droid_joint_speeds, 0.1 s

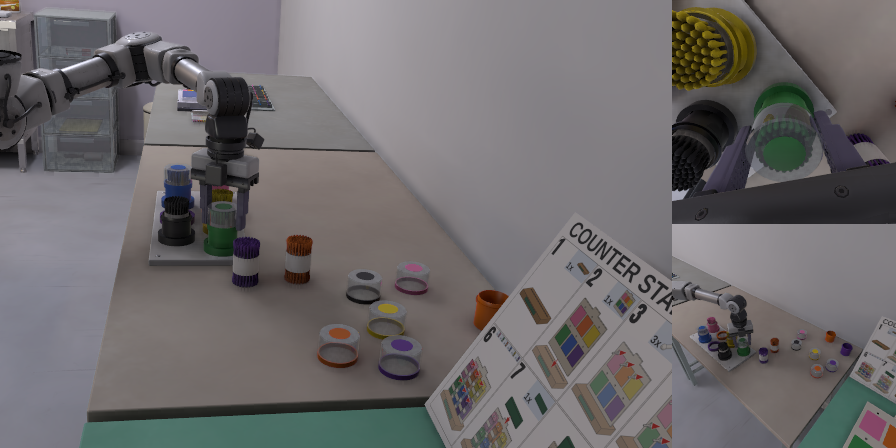R joints -40 102 86 120 78 87 49, 625 -151 71, 0 0 -100, 77 -64 0, 57. Torso joints 545. Base. Camera 327 -1337 544, 37 86 -36, 93 -37 8

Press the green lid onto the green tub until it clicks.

[0.00, 0.00, -0.01, 0.00, -0.01, 0.00, 0.00, 0.34, 0.000, 0.000, 0.000, 0.00]
